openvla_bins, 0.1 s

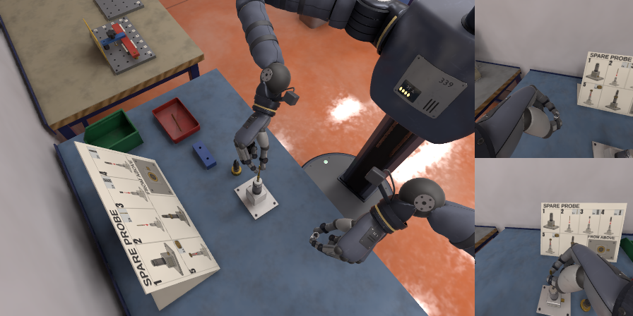R 55 23 767, 28 86 43, -90 38 -19, 0, tips 15 39 125, 16 56 125, 6 44 71, -9 40 63, -21 39 57. L 176 174 664, -54 14 83, 44 -79 42, 2, tips 15 -35 124, 16 -58 125, 7 -45 63, -10 -43 56, -22 -42 51. Base. Camera 1723, -1 -47 -88

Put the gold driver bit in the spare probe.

128 128 129 128 128 128 0 128 128 128 128 128 128 128 128 128 128 128 128 128 128 128 128 128 128 128 128 128 0 128 128 128 128 128 128 128 128 128 128 128 128 128 128 128 128 128 128
